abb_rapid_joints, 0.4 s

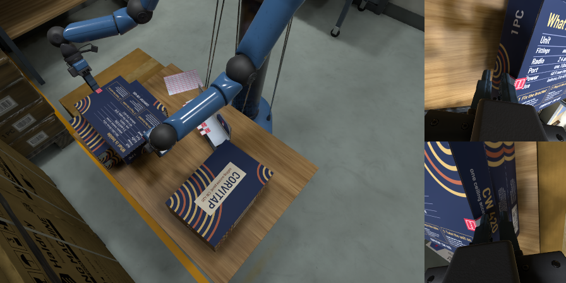R joints 33 28 63 29 -103 -21, 535 -387 834, 8 51 -86, -13 -85 -51, 16. L joints -11 33 55 31 -87 1, 595 -1 833, -8 -50 -86, -13 -85 51, 16. Torso joints 695. Base. Camera 850 471 1694, -40 -31 -86, -59 80 -1
T_ROB_R: MoveAbsJ [33.1,28.2,63.0,28.7,-103.2,-20.7], vmax, fine, tool0;
T_ROB_R: g_MoveTo 16.0;
T_ROB_L: MoveAbsJ [-11.1,32.8,55.2,30.6,-87.4,1.1], vmax, fine, tool0;
T_ROB_L: g_MoveTo 16.0;
Set_torso [694.5];
Set_base [0.0,0.0,0.0];

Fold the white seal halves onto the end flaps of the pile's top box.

T_ROB_R: MoveAbsJ [33.6,28.7,60.8,30.6,-102.7,-21.5], vmax, fine, tool0;
T_ROB_L: MoveAbsJ [-10.6,33.0,53.6,33.0,-86.2,-0.4], vmax, fine, tool0;
Set_base [0.1,-0.1,0.0];
